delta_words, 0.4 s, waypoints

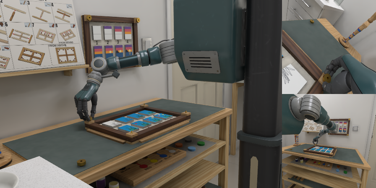R -226 292 1049, -1 100 0, -52 0 -86, 18, tips 15 30 125, 24 63 125, 7 64 125, -10 40 64, -21 39 58. Base. Camera 357, -1 19 98, 100 4 0

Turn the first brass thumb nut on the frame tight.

R away 1 cw 26 close 15t501514496i499495498m500493498r500500496l501501497 B500500500
